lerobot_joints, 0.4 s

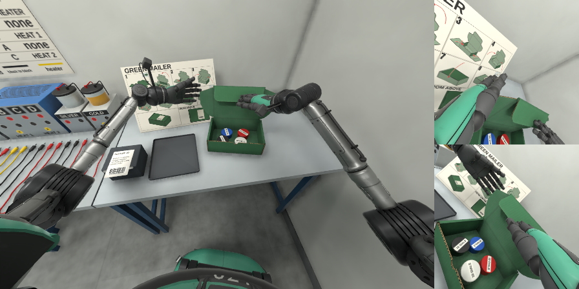R joints 47 26 -36 99 40 -67 7, 589 -57 151, 19 12 -98, 81 55 22, 28, tips 55 104 74, 26 138 101, 5 156 99, -17 147 95, -40 123 85. L joints 46 36 -25 76 98 -48 44, 654 155 214, 6 -99 -14, -95 -10 28, 29, tips 55 -104 75, 27 -143 96, 4 -153 102, -18 -145 98, -40 -123 85. Torso joints 258. Base. Head 8 42. Camera 127 11 509, 66 10 -75, 14 -99 -2
{"right_j1.pos": 47.5, "right_j2.pos": 25.8, "right_j3.pos": -35.8, "right_j4.pos": 99.4, "right_j5.pos": 40.4, "right_j6.pos": -67.3, "right_j7.pos": 6.9, "right_grip.pos": 30, "right_thumb_x.pos": 55.5, "right_thumb_y.pos": 103.7, "right_thumb_z.pos": 74.2, "right_index_x.pos": 25.8, "right_index_y.pos": 138.4, "right_index_z.pos": 101.4, "right_middle_x.pos": 4.9, "right_middle_y.pos": 155.8, "right_middle_z.pos": 99.1, "right_ring_x.pos": -17.3, "right_ring_y.pos": 147.2, "right_ring_z.pos": 94.5, "right_little_x.pos": -39.8, "right_little_y.pos": 122.9, "right_little_z.pos": 85.4, "left_j1.pos": 45.9, "left_j2.pos": 36.0, "left_j3.pos": -25.4, "left_j4.pos": 75.6, "left_j5.pos": 97.9, "left_j6.pos": -47.7, "left_j7.pos": 43.5, "left_grip.pos": 30, "left_thumb_x.pos": 55.4, "left_thumb_y.pos": -103.9, "left_thumb_z.pos": 74.7, "left_index_x.pos": 26.8, "left_index_y.pos": -143.0, "left_index_z.pos": 96.4, "left_middle_x.pos": 4.1, "left_middle_y.pos": -153.3, "left_middle_z.pos": 101.6, "left_ring_x.pos": -18.0, "left_ring_y.pos": -144.7, "left_ring_z.pos": 97.7, "left_little_x.pos": -39.8, "left_little_y.pos": -122.9, "left_little_z.pos": 85.1, "t1.pos": 257.7, "forward.pos": 0.0, "left.pos": 0.0, "turn_left.pos": 0.0, "pan.pos": 8.0, "tilt.pos": 42.1}

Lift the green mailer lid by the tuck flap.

{"right_j1.pos": 49.5, "right_j2.pos": 29.6, "right_j3.pos": -33.9, "right_j4.pos": 97.1, "right_j5.pos": 53.7, "right_j6.pos": -73.6, "right_j7.pos": -4.2, "right_grip.pos": 30, "right_thumb_x.pos": 56.2, "right_thumb_y.pos": 104.2, "right_thumb_z.pos": 74.3, "right_index_x.pos": 26.8, "right_index_y.pos": 143.5, "right_index_z.pos": 97.0, "right_middle_x.pos": 3.9, "right_middle_y.pos": 151.3, "right_middle_z.pos": 103.8, "right_ring_x.pos": -18.2, "right_ring_y.pos": 143.8, "right_ring_z.pos": 98.9, "right_little_x.pos": -40.2, "right_little_y.pos": 123.7, "right_little_z.pos": 83.7, "left_j1.pos": 45.8, "left_j2.pos": 36.0, "left_j3.pos": -25.5, "left_j4.pos": 75.9, "left_j5.pos": 97.8, "left_j6.pos": -47.6, "left_j7.pos": 43.8, "left_grip.pos": 31, "left_thumb_x.pos": 55.6, "left_thumb_y.pos": -103.1, "left_thumb_z.pos": 74.6, "left_index_x.pos": 26.7, "left_index_y.pos": -143.0, "left_index_z.pos": 96.4, "left_middle_x.pos": 4.0, "left_middle_y.pos": -153.3, "left_middle_z.pos": 101.6, "left_ring_x.pos": -18.0, "left_ring_y.pos": -144.7, "left_ring_z.pos": 97.8, "left_little_x.pos": -40.3, "left_little_y.pos": -122.9, "left_little_z.pos": 85.1, "t1.pos": 257.6, "forward.pos": 0.0, "left.pos": 0.0, "turn_left.pos": 0.0, "pan.pos": 8.0, "tilt.pos": 42.1}
